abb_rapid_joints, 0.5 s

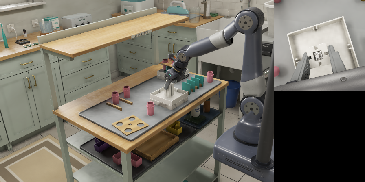R joints -8 15 102 -8 35 12, 512 31 104, 47 0 -88, 2 -100 0, 36. Torso joints 367. Base. Camera -414 1158 761, 65 -63 -42, -71 -70 -5
MoveAbsJ [-8.2,15.4,102.5,-7.9,34.8,12.4], vmax, fine, tool0;
g_MoveTo 35.7;
Set_torso [367.1];
Set_base [0.0,0.0,0.0];

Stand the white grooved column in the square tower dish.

MoveAbsJ [-8.2,16.2,102.9,-8.3,33.9,12.8], vmax, fine, tool0;
g_MoveTo 47.7;
